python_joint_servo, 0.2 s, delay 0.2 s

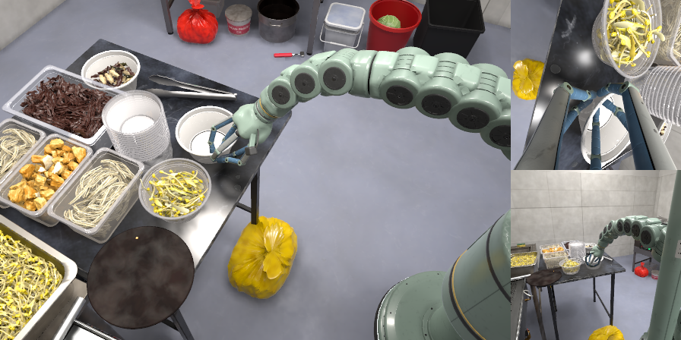R joints -40 23 -4 9 23 15 24, 508 607 48, 17 53 -83, 95 12 28, 10, tips 0 -8 191, 12 -4 191, 8 11 191, -8 11 191, -12 -4 194. Torso joints 23. Camera -115 715 905, 53 -18 -83, -31 -95 1
arm.servo_j([-0.701, 0.399, -0.063, 0.160, 0.402, 0.262, 0.418])
arm.gripper.move(0.010)
arm.move_thumb(0.000, -0.008, 0.191)
arm.move_index(0.012, -0.004, 0.191)
arm.move_middle(0.008, 0.011, 0.191)
arm.move_ring(-0.008, 0.011, 0.191)
arm.move_little(-0.012, -0.004, 0.194)
torso.move(0.023)

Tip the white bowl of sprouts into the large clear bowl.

arm.servo_j([-0.703, 0.378, -0.065, 0.173, 0.407, 0.265, 0.425])
arm.gripper.move(0.063)
arm.move_thumb(0.000, -0.037, 0.191)
arm.move_index(0.038, -0.013, 0.191)
arm.move_middle(0.025, 0.034, 0.191)
arm.move_ring(-0.024, 0.033, 0.191)
arm.move_little(-0.035, -0.012, 0.191)
